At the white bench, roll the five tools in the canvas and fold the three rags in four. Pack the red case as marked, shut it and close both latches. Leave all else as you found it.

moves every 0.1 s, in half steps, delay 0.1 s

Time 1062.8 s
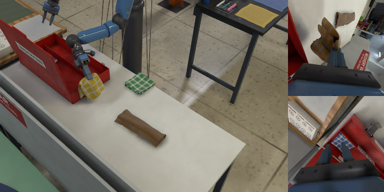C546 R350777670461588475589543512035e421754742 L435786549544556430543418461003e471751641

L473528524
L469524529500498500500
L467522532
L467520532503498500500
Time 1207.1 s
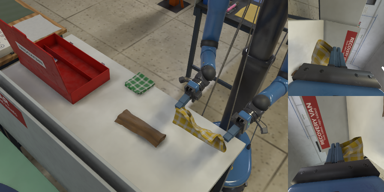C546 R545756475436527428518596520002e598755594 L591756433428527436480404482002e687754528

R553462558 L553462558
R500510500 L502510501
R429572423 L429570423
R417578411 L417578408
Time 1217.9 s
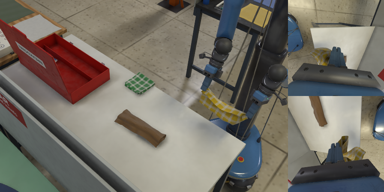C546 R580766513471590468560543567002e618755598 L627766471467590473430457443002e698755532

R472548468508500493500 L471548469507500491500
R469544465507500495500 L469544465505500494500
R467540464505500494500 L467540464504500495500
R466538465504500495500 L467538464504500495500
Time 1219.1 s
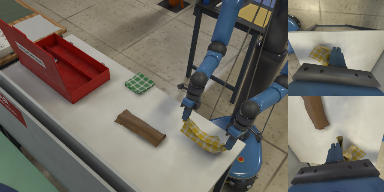C546 R558793489483597481565526572002e604747572 L604793447480597484425474439002e675749511

R481516479501500498500 L481514479
R490508490 L490508490
L498500499500500500500
hold
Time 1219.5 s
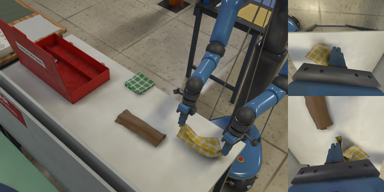C546 R554796485484597482565524572002e600744567 L601796443481597484425475439002e670746506

L502498501
hold
hold
R502500501 L502498501
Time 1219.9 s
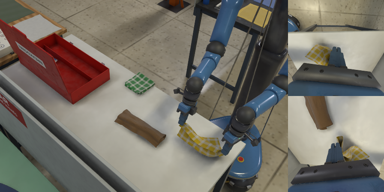C546 R554796485484597481565525572002e600744567 L601796443481597484425475439002e670746506

R503498502
hold
hold
hold
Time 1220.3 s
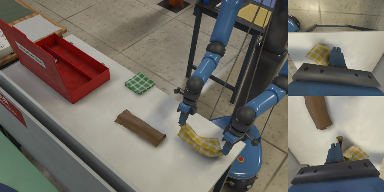C546 R555796485484597482565525572002e601744567 L601796443481597484425475439002e671746506

hold
hold
hold
R500502500 L502502501
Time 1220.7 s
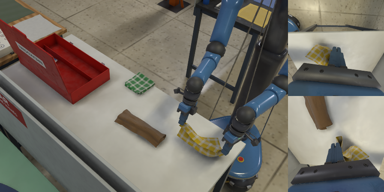C546 R555796485484597482565525572002e601744567 L601796443481597484425475439002e671746506

R500512500e500514500 L502512501e500514500
R502528501e500532500 L500528500e498532499
R502544501e500542500 L500542500e498542499
R500552500e500542500 L500550500e500542500
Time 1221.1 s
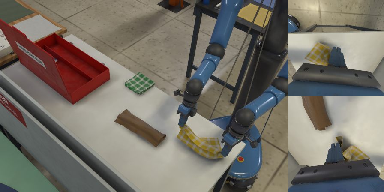C546 R555801485484597481565525572002e601747567 L601801443481597484425475439002e671749506

R500548500e500540500 L500550500e500540500
R500540500e500538500 L500540500e500540500
R500538500e498538499 L500536500e500540500
R500530500e498540499 L500532503e498540499
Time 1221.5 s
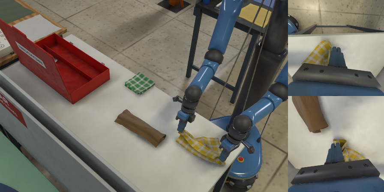C546 R555811485484597482565525572002e601756567 L601811443481597485425475439002e671758506

R499516502e500532500 L500518500e498532499
L500504500
R502500501
hold
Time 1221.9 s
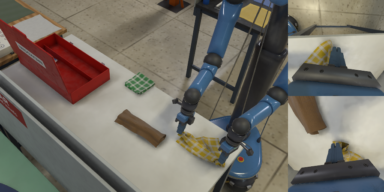C546 R555814485484597481565525572002e600763567 L601814443481597484425475439002e671765506

hold
R498500499 L500502500
R493506492503500500500 L495506493501500498500
R488510486504500498500 L488510486502500497500
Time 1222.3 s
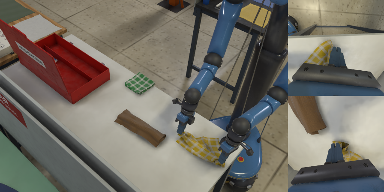C546 R555815485484597482565524572002e600763567 L601815443481597485425476439002e671765506

R482516481504500495500 L482514481504500495500
R479518475504500495500 L479518475504500495500
R477518474505500497500 L476518473504500495500
R477518474504500498500 L477518474504500495500
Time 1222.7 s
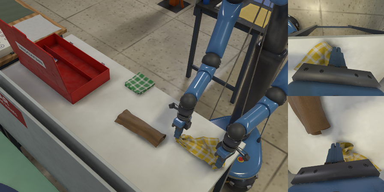C546 R550818480487598485566520573002e596758561 L597818438485598487424480438002e665761501

R477518474502502497500 L479518475502500497500
R479516475504502495500 L479518475502500497500
R482512481505500497500 L482514481502500497500
R487510487 L488508486502500497500
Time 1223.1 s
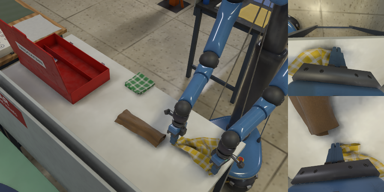C546 R545822474489599489567516573002e590749551 L592823433488599490423484438002e657753494

L495504493
R500500500
R502498501
hold
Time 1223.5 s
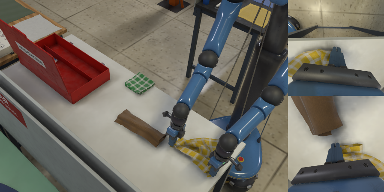C546 R544824473489599489567515573002e588744547 L591824431489599491423485438002e654749490

hold
hold
hold
R502500501500500500527
